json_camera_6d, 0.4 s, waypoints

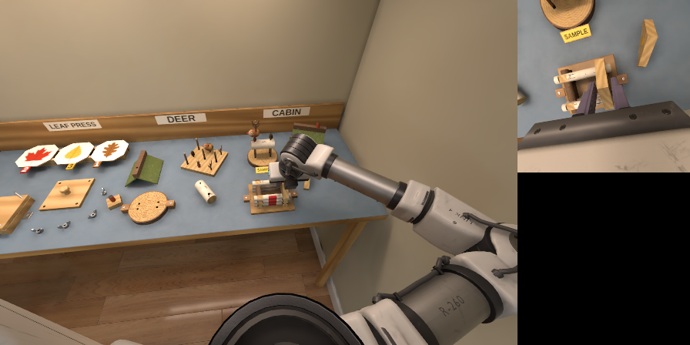R 80 31 691, -4 34 94, 100 -7 6, 26. Base. Camera 602, 0 -69 -73
{"arm": {"position": [0.080, 0.031, 0.691], "rotation": [-0.087, -0.937, 0.337, 0.996, -0.070, 0.063], "gripper": 0.026}, "base": [0.000, 0.000, 0.000]}

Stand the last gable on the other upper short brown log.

{"arm": {"position": [0.081, 0.012, 0.671], "rotation": [-0.088, -0.938, 0.336, 0.996, -0.070, 0.064], "gripper": 0.026}, "base": [0.000, 0.000, 0.000]}
